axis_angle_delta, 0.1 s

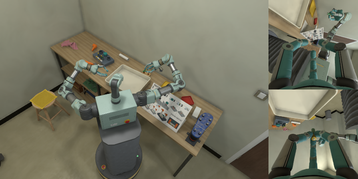R 415 -414 309, 25 74 -62, -65 61 46, 7, tips 0 -10 146, 11 6 146, -11 6 146. L 460 -18 320, -33 -86 -38, 47 -51 72, 34, tips 0 25 146, 22 -13 147, -22 -13 147. Base. Camera -710 156 1429, 61 -25 -75, -32 -95 5

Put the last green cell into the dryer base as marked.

right position: 0.3 5.8 3.3; rotation: 0.55 -0.75 0.36 11.5; gripper: 1.2; thumb: 0.0 1.9 -1.1; index: -2.6 -1.5 -2.0; middle: 2.5 -1.4 -1.9
left position: -0.9 -3.5 2.6; rotation: -0.91 0.42 -0.01 9.0; gripper: 3.4; thumb: 0.0 0.0 0.0; index: 0.0 0.0 0.0; middle: 0.0 0.0 0.0
base: 0.0 0.0 0.0
